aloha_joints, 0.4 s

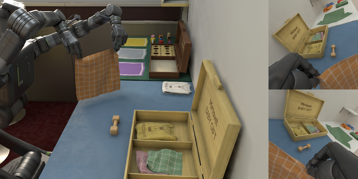R joints 150 -1 -98 97 -74 107 -37, 405 36 1085, 22 3 -98, 60 -79 11, 0, tips 17 41 125, 24 48 125, 6 43 123, -10 43 56, -22 42 51. L joints 113 39 -74 70 117 -80 -17, 576 155 1084, -11 -19 -98, -55 83 -10, 0, tips 17 -42 125, 25 -49 125, 6 -43 124, -10 -43 56, -22 -42 51. Torso joints 184. Base. Camera 796 -1199 1561, -8 88 -47, 100 8 -1
[1.979, 0.681, -1.294, 1.219, 2.044, -1.401, -0.289, 0.00, 0.017, -0.042, 0.125, 0.025, -0.049, 0.125, 0.006, -0.043, 0.124, -0.010, -0.043, 0.056, -0.022, -0.042, 0.051, 2.617, -0.016, -1.715, 1.692, -1.297, 1.864, -0.643, 0.00, 0.017, 0.041, 0.125, 0.024, 0.048, 0.125, 0.006, 0.043, 0.123, -0.010, 0.043, 0.056, -0.022, 0.042, 0.051, 0.184, 0.000, 0.000, 0.000]

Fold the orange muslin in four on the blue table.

[1.971, 0.676, -1.295, 1.221, 2.039, -1.392, -0.288, 0.00, 0.019, -0.075, 0.107, 0.018, -0.033, 0.117, 0.004, -0.031, 0.115, -0.010, -0.043, 0.056, -0.021, -0.041, 0.052, 2.609, -0.004, -1.718, 1.712, -1.302, 1.852, -0.629, 0.00, 0.020, 0.074, 0.107, 0.018, 0.032, 0.117, 0.004, 0.031, 0.115, -0.010, 0.043, 0.056, -0.021, 0.041, 0.052, 0.184, 0.000, 0.000, 0.000]
